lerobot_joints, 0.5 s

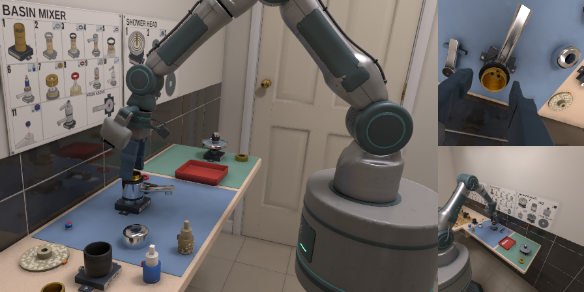R joints 4 37 99 10 35 -5, 640 -18 108, 17 9 -98, 11 99 11, 65. Torso joints 169. Base. Camera 396 845 472, 1 -95 -30, -100 -3 7
{"j1.pos": 4.0, "j2.pos": 36.7, "j3.pos": 99.0, "j4.pos": 10.0, "j5.pos": 34.9, "j6.pos": -4.9, "grip.pos": 73, "t1.pos": 168.6, "forward.pos": 0.0, "left.pos": 0.0, "turn_left.pos": 0.0}

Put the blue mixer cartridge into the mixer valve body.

{"j1.pos": -3.7, "j2.pos": 29.5, "j3.pos": 100.7, "j4.pos": -0.7, "j5.pos": 40.9, "j6.pos": 38.8, "grip.pos": 69, "t1.pos": 168.6, "forward.pos": 0.1, "left.pos": 0.0, "turn_left.pos": 0.0}
